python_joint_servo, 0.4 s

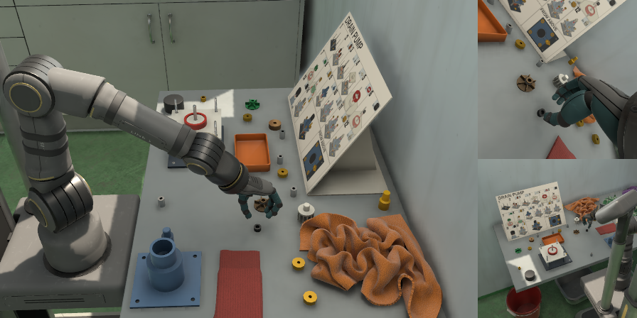R joints 45 -5 36 123 31 28 -41, 463 -6 50, 0 0 -100, 98 18 0, 28, tips 13 19 104, 18 60 105, 3 60 105. Torso joints 374. Base. Camera 410 -754 809, 1 77 -63, 100 -3 -1
arm.servo_j([0.782, -0.092, 0.631, 2.152, 0.534, 0.496, -0.719])
arm.gripper.move(0.028)
arm.move_thumb(0.013, 0.019, 0.104)
arm.move_index(0.018, 0.060, 0.105)
arm.move_middle(0.003, 0.060, 0.105)
torso.move(0.374)
base.move(0.000, 0.000, 0.000)

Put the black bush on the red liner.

arm.servo_j([0.770, -0.035, 0.625, 2.196, 0.564, 0.407, -0.780])
arm.gripper.move(0.025)
arm.move_thumb(0.013, 0.022, 0.104)
arm.move_index(0.018, 0.059, 0.105)
arm.move_middle(0.003, 0.058, 0.105)
